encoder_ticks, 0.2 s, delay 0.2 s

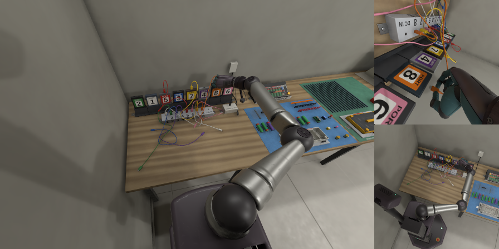R joints 63 91 89 62 -28 42 -150, 757 -202 181, 93 -1 -37, -2 100 -8, 2, tips 19 34 106, 19 57 107, 7 45 62, -10 43 55, -22 42 50. Torso joints 682. Base. Camera 16 137 760, 60 -12 -79, -19 -98 0
2759,3082,3056,2758,1725,2531,339,2,19,34,106,19,57,107,7,45,62,-10,43,55,-22,42,50,682,0,0,2048

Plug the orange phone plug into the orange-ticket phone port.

2774,3133,3087,2768,1754,2506,327,0,20,41,103,21,49,102,7,45,62,-10,44,55,-22,42,51,682,0,0,2048
